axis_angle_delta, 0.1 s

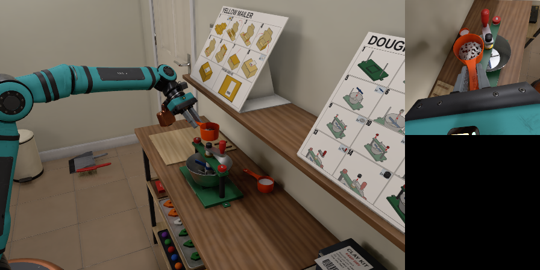R 836 203 199, 43 -60 -68, -82 -58 0, 20. Base. Camera 557 -900 722, 23 86 -45, 96 -27 -2

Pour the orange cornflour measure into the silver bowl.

position: 0.1 0.0 -0.1; rotation: -0.71 -0.60 0.35 0.2; gripper: 0.0
base: 0.0 0.0 0.0
